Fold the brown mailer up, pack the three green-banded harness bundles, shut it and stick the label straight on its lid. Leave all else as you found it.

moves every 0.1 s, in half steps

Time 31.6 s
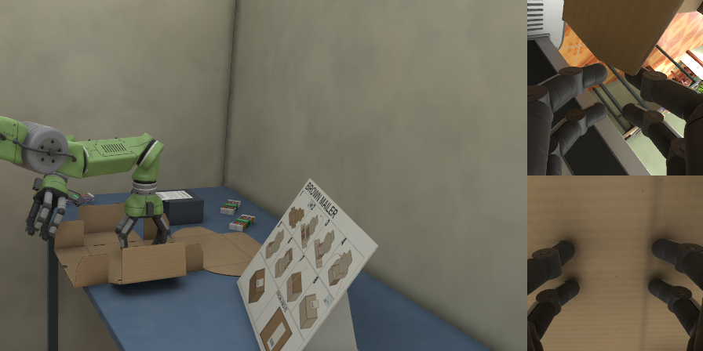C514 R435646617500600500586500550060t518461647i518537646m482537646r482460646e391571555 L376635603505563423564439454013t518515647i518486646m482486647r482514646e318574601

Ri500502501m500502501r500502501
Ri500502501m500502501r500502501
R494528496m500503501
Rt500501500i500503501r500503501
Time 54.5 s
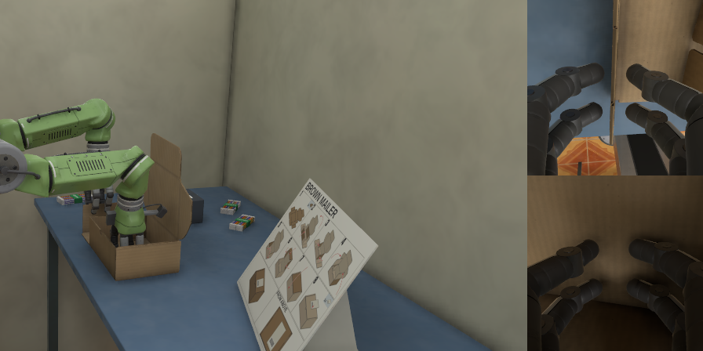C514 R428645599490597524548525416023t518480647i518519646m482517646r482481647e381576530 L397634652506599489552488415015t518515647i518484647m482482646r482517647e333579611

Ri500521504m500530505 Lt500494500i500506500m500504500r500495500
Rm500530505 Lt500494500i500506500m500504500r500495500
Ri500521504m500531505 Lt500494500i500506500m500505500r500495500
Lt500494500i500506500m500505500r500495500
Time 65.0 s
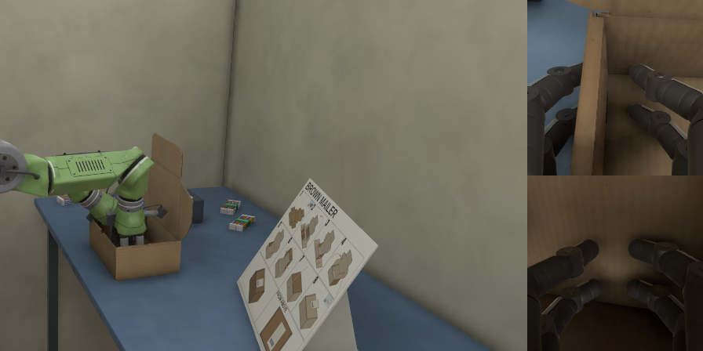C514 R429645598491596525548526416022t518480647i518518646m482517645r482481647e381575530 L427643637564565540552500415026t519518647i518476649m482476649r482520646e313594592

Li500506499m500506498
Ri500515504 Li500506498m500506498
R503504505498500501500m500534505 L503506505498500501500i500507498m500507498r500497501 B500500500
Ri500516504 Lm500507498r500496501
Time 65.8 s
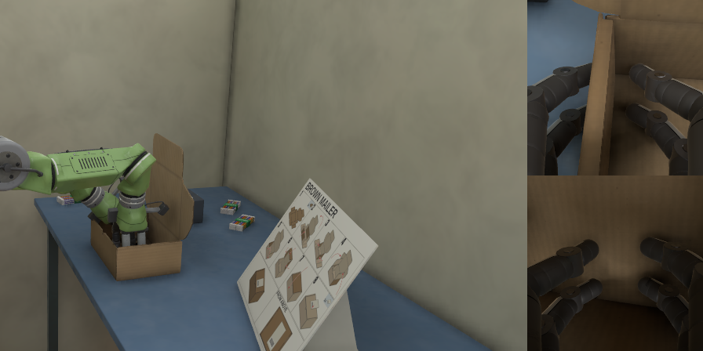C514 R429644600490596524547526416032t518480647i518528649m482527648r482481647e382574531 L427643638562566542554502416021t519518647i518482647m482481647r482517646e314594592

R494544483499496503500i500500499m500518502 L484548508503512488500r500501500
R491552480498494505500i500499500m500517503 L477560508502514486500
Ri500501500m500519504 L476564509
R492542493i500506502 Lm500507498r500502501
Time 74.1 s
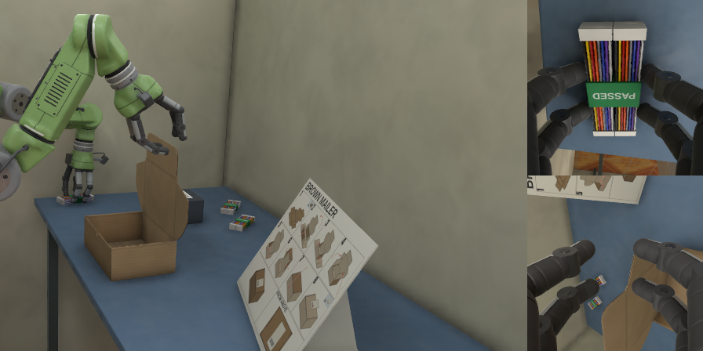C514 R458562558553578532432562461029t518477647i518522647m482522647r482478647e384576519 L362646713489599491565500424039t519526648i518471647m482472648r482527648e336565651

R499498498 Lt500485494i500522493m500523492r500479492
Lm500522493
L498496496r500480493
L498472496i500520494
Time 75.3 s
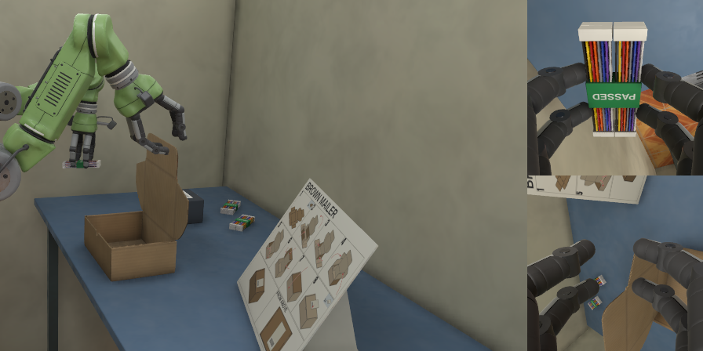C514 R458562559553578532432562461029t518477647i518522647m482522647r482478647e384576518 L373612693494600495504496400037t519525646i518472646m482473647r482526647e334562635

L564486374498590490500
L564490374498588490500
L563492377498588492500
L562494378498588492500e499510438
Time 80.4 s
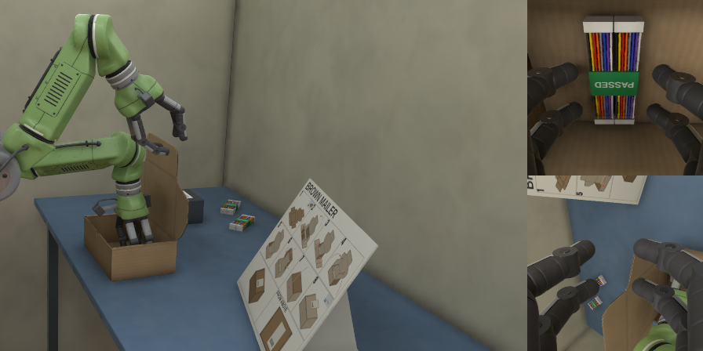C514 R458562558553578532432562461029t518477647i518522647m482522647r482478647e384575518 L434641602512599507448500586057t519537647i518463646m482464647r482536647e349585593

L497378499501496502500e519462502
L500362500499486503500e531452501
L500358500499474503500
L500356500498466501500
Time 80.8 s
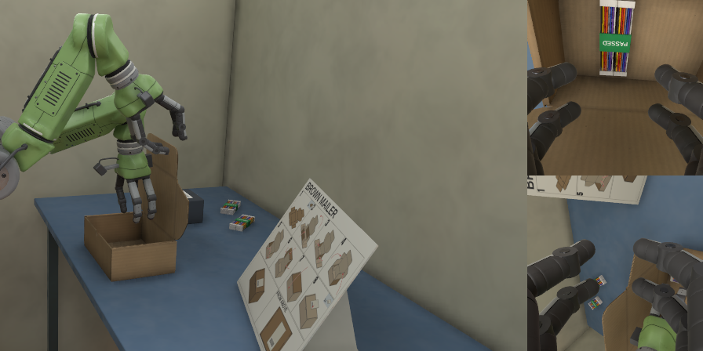C514 R458562558553578532432562461029t518477647i518522647m482522647r482478647e384575518 L434617602512599508443500582060t519538647i518462646m482462647r482538647e354576593

L499358503499462503500
L498356514499462503500
L494362529499462503500
L486382560498462501500
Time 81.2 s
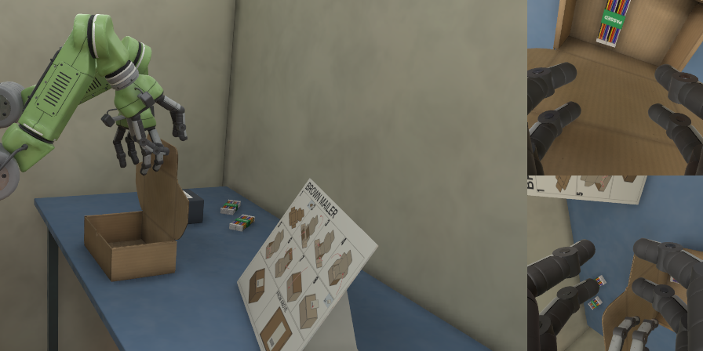C514 R458562558553578532432562461029t518477647i518522647m482522647r482478647e384575518 L434585605508599510422500562060t519538647i518462646m482462647r482538647e358554594

L481402591500462500500
L478428617501462502500
L476446627501462502500
L477458628502462499500
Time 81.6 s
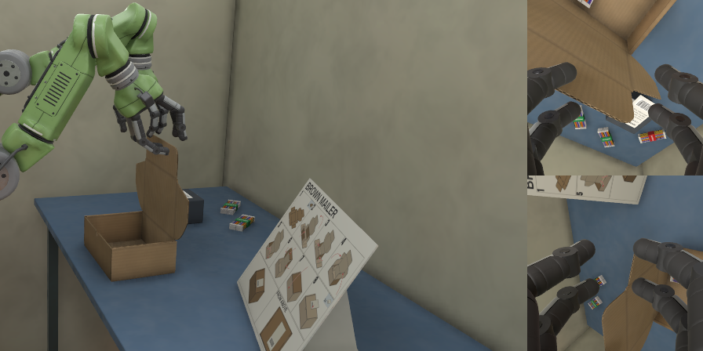C514 R458562558553578532432562461029t518477647i518522647m482522647r482478647e384575518 L429568626504599511408500539060t519538647i518462646m482462647r482538647e358538603

L478460621504464498500
L481468595502468499500
L485476567502474499500
L490488536
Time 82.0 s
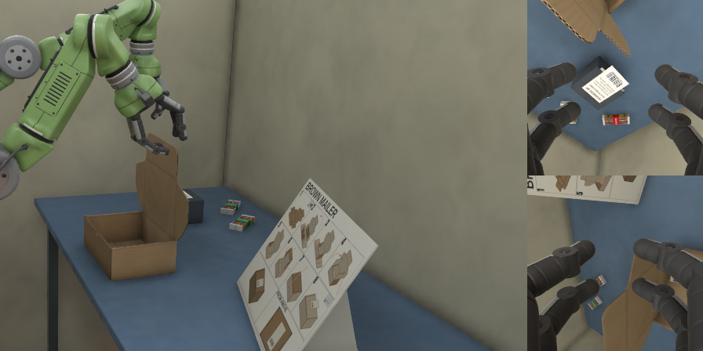C514 R458562558553578532432562461029t518477647i518522647m482522647r482478647e383575518 L426562646502599512402500518060t519538647i518462646m482462647r482538647e359531612

hold
L497498499502500499500
hold
hold
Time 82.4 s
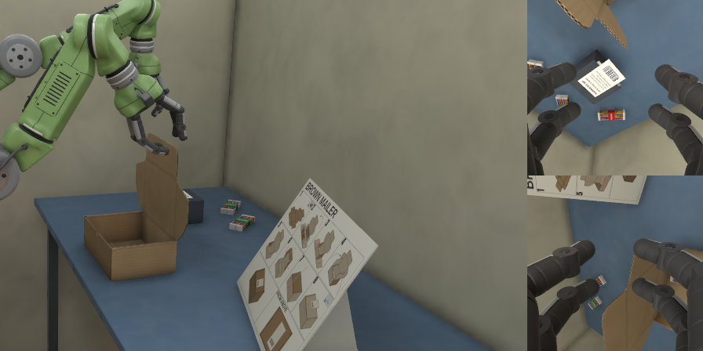C514 R458562558553578532432562461029t518477647i518522647m482522647r482478647e383575518 L425561649502599514401500515060t519538647i518462646m482462647r482538647e359531613

L499500498 B504502498
B512506495
B522510491
B530514487
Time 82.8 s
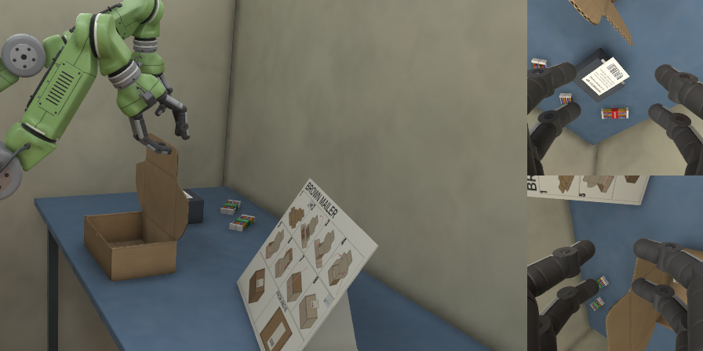C514 R460562559554578532432562462029t518477647i518522647m482522647r482478647e386575521 L429561650503599514401500516060t519538647i518462646m482462647r482538647e363531616

B537518483
B544521481
B549523479
B553524477
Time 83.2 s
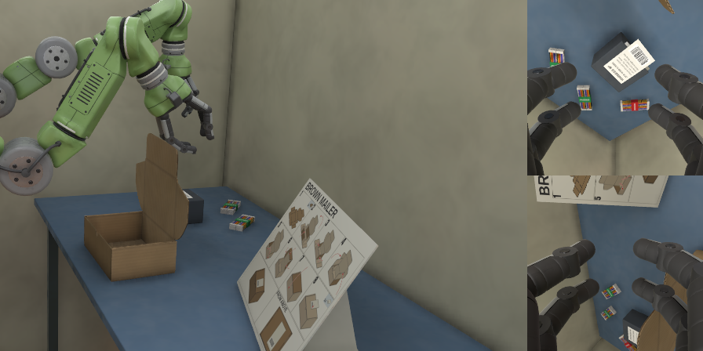C514 R473562568555578528430562465029t518477647i518522647m482522647r482478647e396575533 L446562661503599514402500521060t519538647i518462646m482462647r482538647e378531629

B555525476
B556525476
B554525476
B552524477
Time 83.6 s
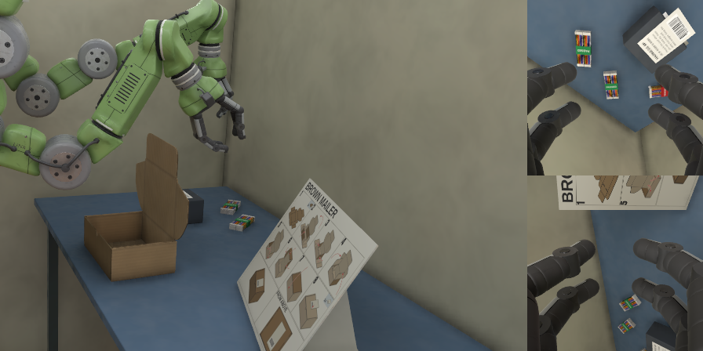C514 R487562577557578525428562469029t518477647i518522647m482522647r482478647e410575548 L466562670504599513404500527060t519538647i518462646m482462647r482538647e399531644

B548523479
B543520482
B536517484
B528513488
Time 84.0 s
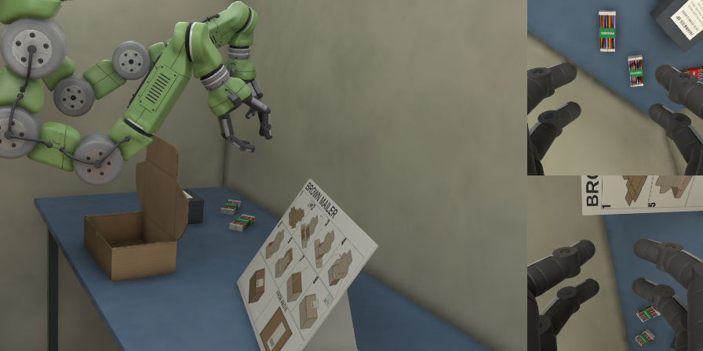C514 R503563585558579521426562474029t518477647i518522647m482522647r482478647e422575559 L488562680504599513406500533060t519538647i518462646m482462647r482538647e416531656

B519509491
B510505495
hold
hold
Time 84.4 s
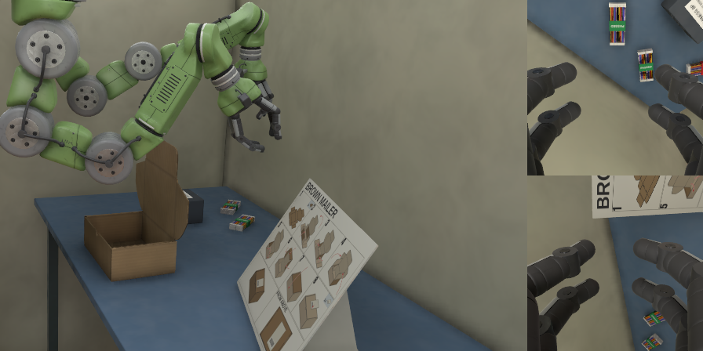C514 R507562586559578520425562475029t518477647i518522647m482522647r482478647e425575562 L494562681505599513406500535060t519538647i518462646m482462647r482538647e421531659

hold
hold
R504502503
hold
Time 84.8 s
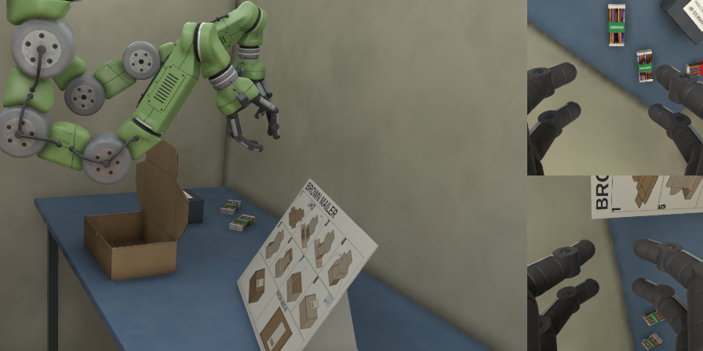C514 R506562585559578520426562476029t518477647i518522647m482522647r482478647e425575562 L493561680505599513406500535060t519538647i518462646m482462647r482538647e421531659

hold
hold
hold
L496528500
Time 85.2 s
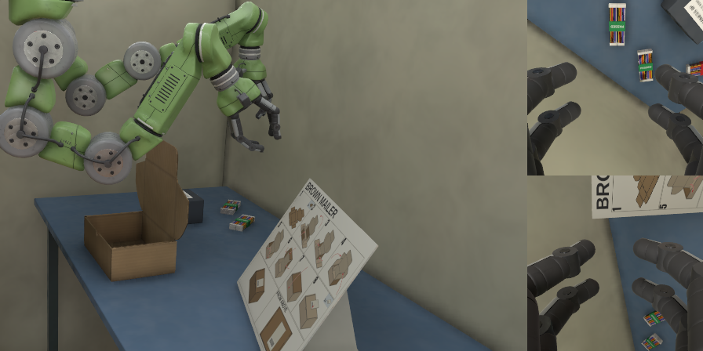C514 R507562586559578520426562475029t518477647i518522647m482522647r482478647e425575562 L493561681505599513406500535060t519538647i518462646m482462647r482538647e421531659

L499564503500498500500
L501602506500496500500
L501622506500496500500
L499638507500496500500
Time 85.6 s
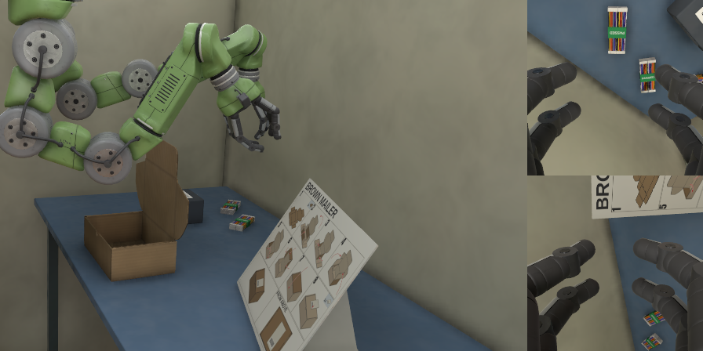C514 R507562586559578520426562475029t518477647i518522647m482522647r482478647e425575562 L494580682504599513405500533060t519538647i518462646m482462647r482538647e420545659

L498640505
L498636505501496497500
L498628505
L500604504502496499500
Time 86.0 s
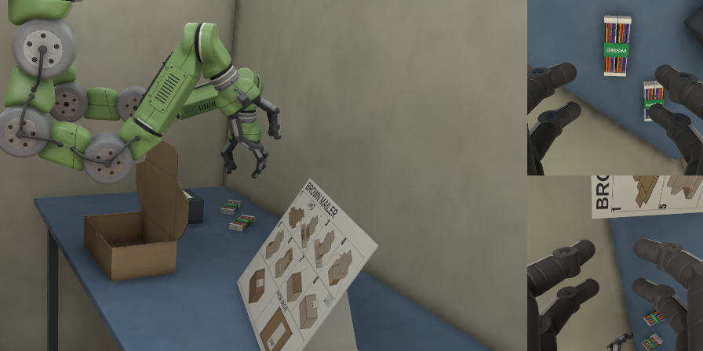C514 R507562586559578520426562475029t518477647i518522647m482522647r482478647e425575562 L494608683504599513405500530061t519538647i518462646m482462647r482538647e417563659

L499576503
L500538500
L497514499499500498500
hold
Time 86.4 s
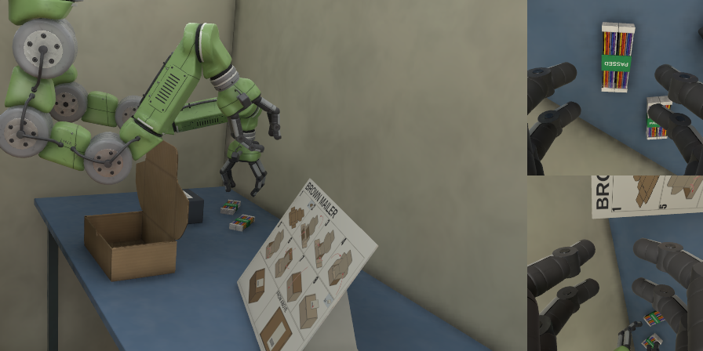C514 R507562586559578520426562475029t518477647i518522647m482522647r482478647e425575562 L494619683504599514404500529061t519538647i518462646m482462647r482538647e417568659

hold
hold
hold
L500518509
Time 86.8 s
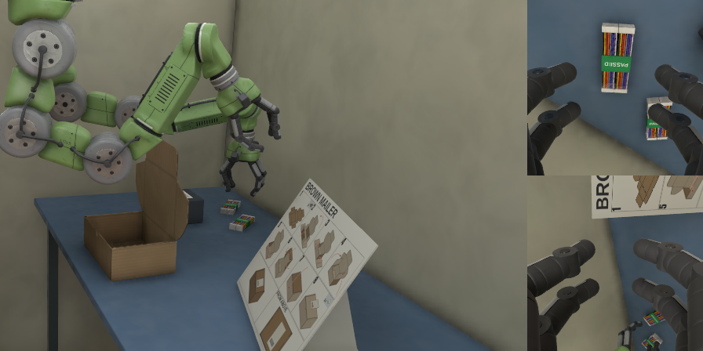C514 R507562586559578520426562475029t518477647i518522647m482522647r482478647e425575562 L494619683504599513404500529061t519538647i518462646m482462647r482538647e416568659

L501542515500502500500
L500564522500504500500
L501576526
L503582525500504500500
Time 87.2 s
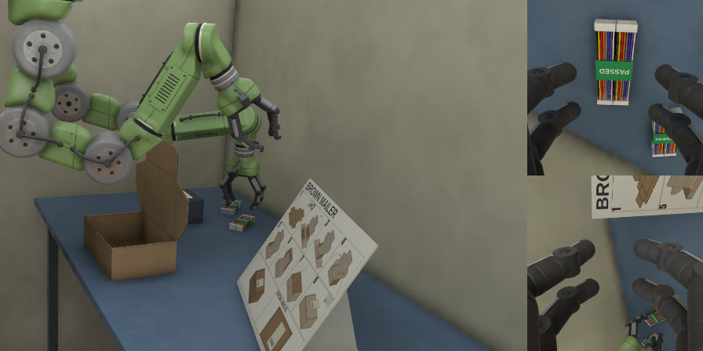C514 R507562586559578520426562475029t518477647i518522647m482522647r482478647e425575562 L494631687504599513405500531061t519538647i518462646m482462647r482538647e417572661

L502580519
L500568513
L500550509501500497500t500497500i500503500m500503500r500497500
L500526504t500492500i500508500m500509500r500491500
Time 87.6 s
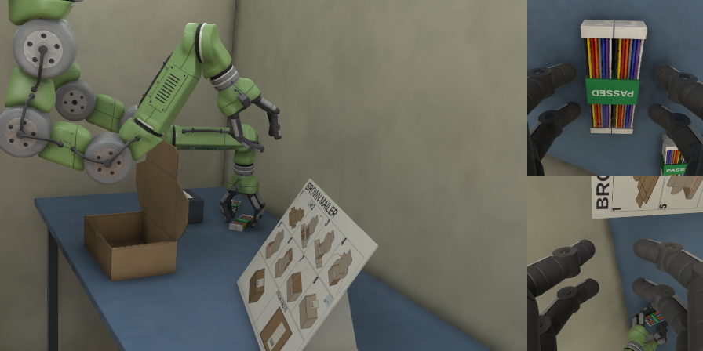C514 R507562586559578520426562475029t518477647i518522647m482522647r482478647e425575562 L495646691504599513405500532058t519537647i518463646m482463647r482537647e418575662

Lt500488500i500512500m500512500r500488500
Lt500488500i500512500m500512500r500488500
Lt500488500i500512500m500513500r500487500
Lt500496500i500502500m500502499r500498499
Lt500495498i500508498m500510497r500491497
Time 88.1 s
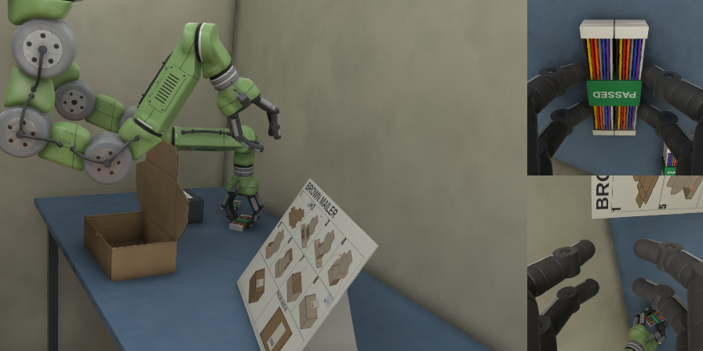C514 R506562586559578520426562475029t518477647i518522647m482522647r482478647e425575562 L495646691505599513405500532039t519526648i518471647m482472648r482528647e418575662

Lt500490496i500517495m500518493r500483494
Lt500486495i500522493m500523492r500478493
Lr500479493
L496496500i500520494
L486474504
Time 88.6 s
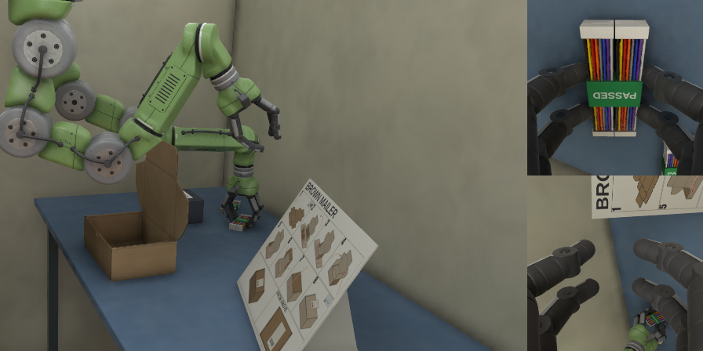C514 R507562586559578520426562475029t518477647i518522647m482522647r482478647e425575562 L495646691504599513405500532037t519526646i518472646m482473647r482527647e418575662

L475444512
L458414518500504500500
L439400525500514500500
L418402528498540501500
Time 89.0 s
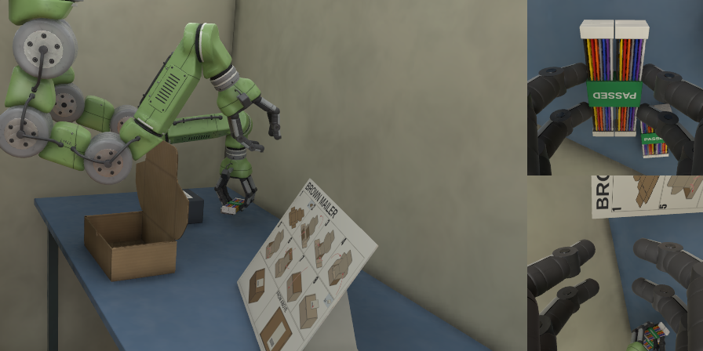C514 R507562586559578520426562475029t518477647i518522647m482522647r482478647e425575562 L487631694506599513407501536037t519526646i518472646m482473647r482527647e410575662

L400416527497568504500
L394440524499584503500
L398460522501588502500
L419478516501584502500
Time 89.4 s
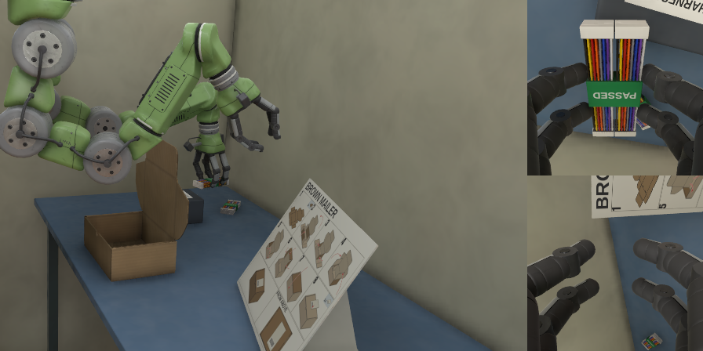C514 R506562586559578520426562475029t518477647i518522647m482522647r482478647e425575562 L467618699511599508438501578037t519526646i518472646m482473647r482527647e393578662

L443486510501572502500
L471494505500546500500
hold
hold
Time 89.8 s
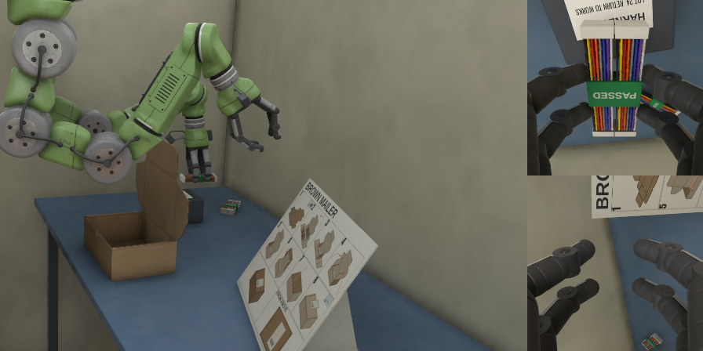C514 R507562586559578520426562475029t518477647i518522647m482522647r482478647e426575562 L460617700514599504468501595037t519526646i518472646m482473647r482527647e388580661

L497498499
hold
B494497503
B485493507
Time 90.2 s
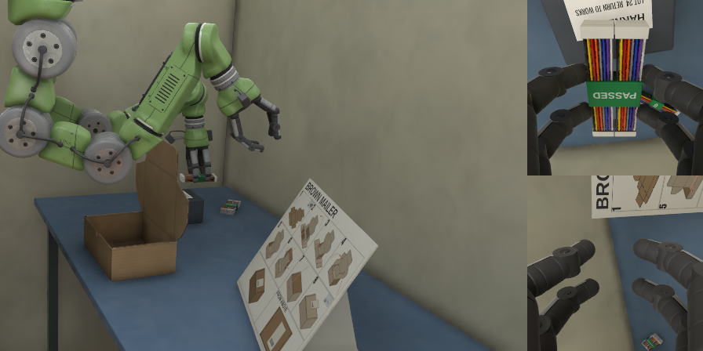C514 R507562586559578520426562475029t518477647i518522647m482522647r482478647e425575561 L460617700513599504468500595037t519526646i518472646m482473647r482527647e387580661

B473487513
L492492493502500499500 B462482517
B453477522
B446473525
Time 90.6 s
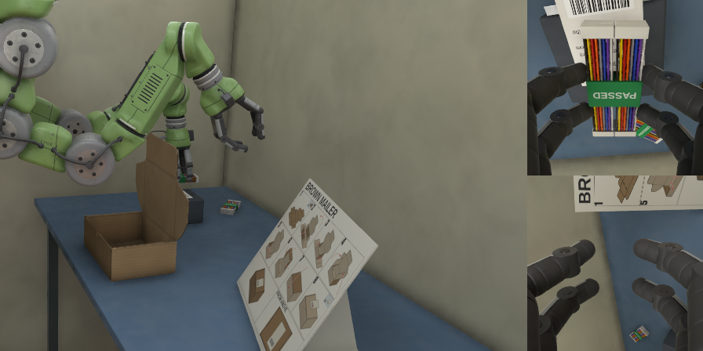C514 R495563582558579523427562472029t518477647i518522647m482522647r482478647e415575553 L443617693513599505463500593037t519526646i518472646m482473647r482527647e372580650

B442471527
B439470529
B439470529
B442471528
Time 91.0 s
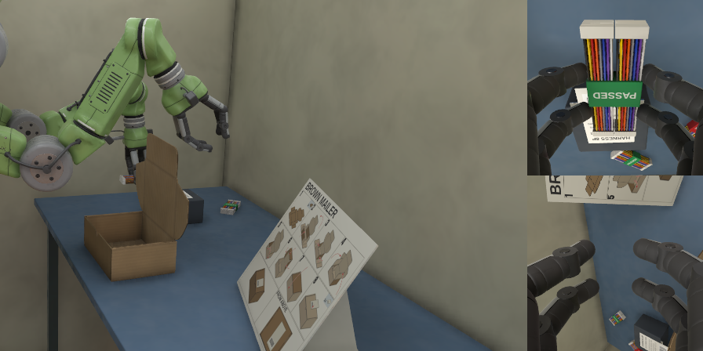C514 R477562573556578528429562466029t518477647i518522647m482522647r482478647e399575538 L415616680513599506456500590037t519526646i518472646m482473647r482527647e349580632

B445473526
B452476523
B459480519
B469485515
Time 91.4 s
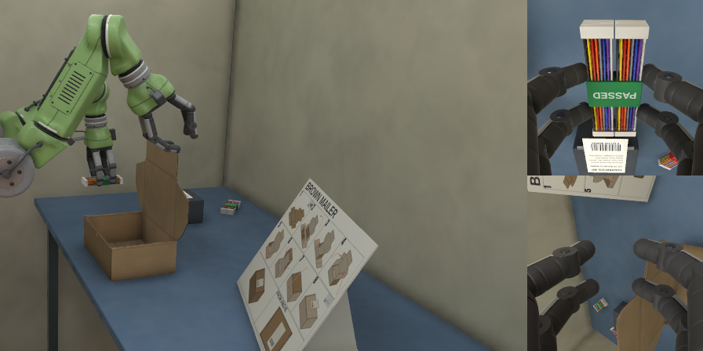C514 R461562563554578532432562462029t518477647i518522647m482522647r482478647e387575525 L393616666512599507450500587037t519526646i518472646m482473647r482527647e331580615

B480491510
hold
hold
hold
